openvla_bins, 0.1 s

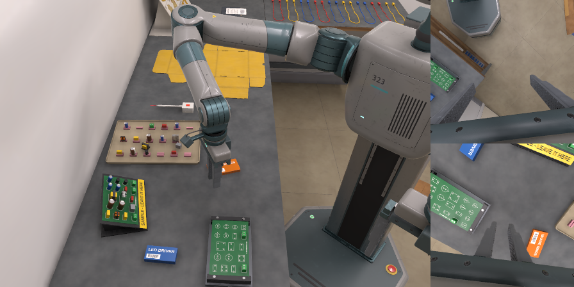R -3 109 1146, 0 74 68, -36 -63 69, 27. L 345 231 678, 0 73 68, 73 47 -50, 128. Base. Camera 992, 1 -73 -68

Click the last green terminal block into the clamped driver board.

116 116 141 128 117 119 54 128 128 128 128 128 128 255 128 128 128
